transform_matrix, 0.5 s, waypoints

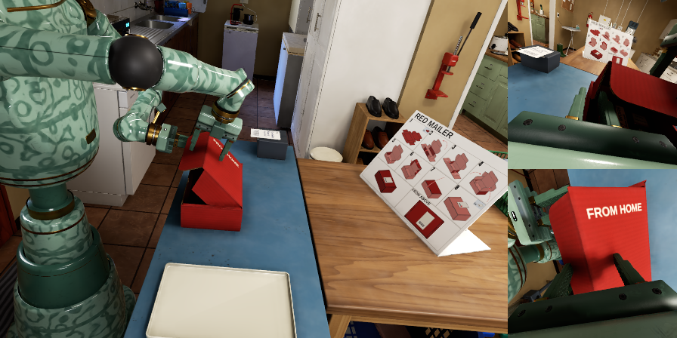R 463 -16 176, -29 14 -95, 96 1 -29, 74. L 425 106 130, 98 7 -19, 9 -99 7, 23. Base. Camera 522 -878 628, 8 86 -50, 99 -2 12
right matrix: 0.033 0.957 -0.288 0.463 0.989 0.009 0.145 -0.016 0.141 -0.290 -0.947 0.176; gripper: 0.074
left matrix: 0.187 0.086 0.979 0.425 0.087 -0.994 0.071 0.106 0.979 0.072 -0.193 0.130; gripper: 0.023
base: 0.000 0.000 0.000

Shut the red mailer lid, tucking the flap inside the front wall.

right matrix: 0.034 0.957 -0.290 0.463 0.990 0.008 0.143 -0.016 0.139 -0.292 -0.946 0.175
left matrix: 0.545 -0.265 0.795 0.420 -0.327 -0.941 -0.090 0.155 0.772 -0.211 -0.600 0.145; gripper: 0.059
